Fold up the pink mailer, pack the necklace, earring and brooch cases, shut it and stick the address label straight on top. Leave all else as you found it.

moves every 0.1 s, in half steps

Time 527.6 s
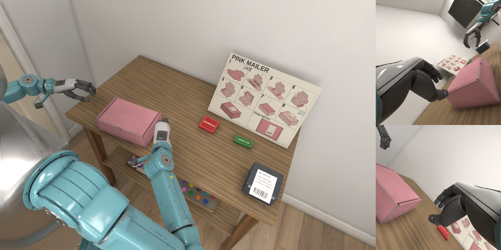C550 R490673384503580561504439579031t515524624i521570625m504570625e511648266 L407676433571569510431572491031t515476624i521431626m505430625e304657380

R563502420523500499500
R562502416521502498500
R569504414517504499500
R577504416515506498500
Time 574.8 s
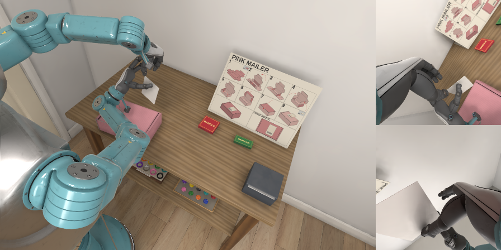C550 R472638432592460493488457590096t517493623i521604625m504606626e467649354 L474629423477596514439497421032t515476624i521430625m504430625e398589407

hold
hold
hold
hold
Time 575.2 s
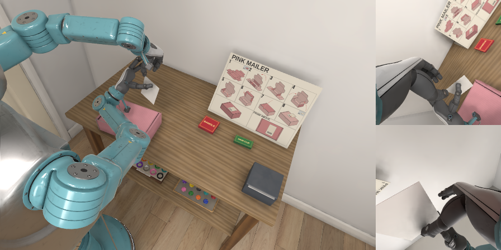C550 R472639432592461493488457590096t517493623i521604625m504606626e467649354 L474629423477596514439497421032t515476624i521430625m504430625e398589407

L501498502
hold
hold
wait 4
Rt499500500
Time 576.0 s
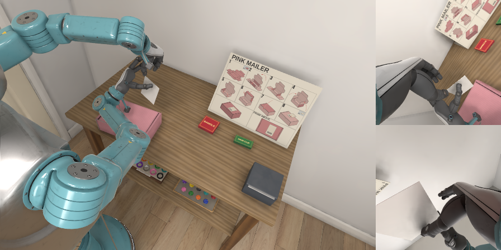C550 R472639432592461493488457590096t517493623i521604625m504606626e467649354 L474629423477596514439497421032t515476624i521430625m504430625e398589407

hold
hold
hold
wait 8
Rt501500500
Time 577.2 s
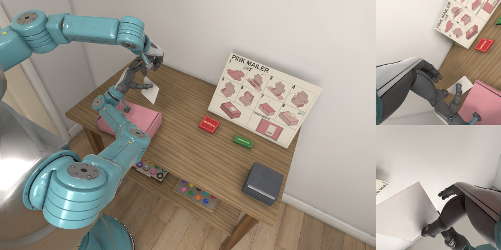C550 R472639432592461493488457590096t516493623i521604625m504606626e467649354 L474629423477596514439497421032t515476624i521430625m504430625e398589407

hold
hold
hold
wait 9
Rt499500500
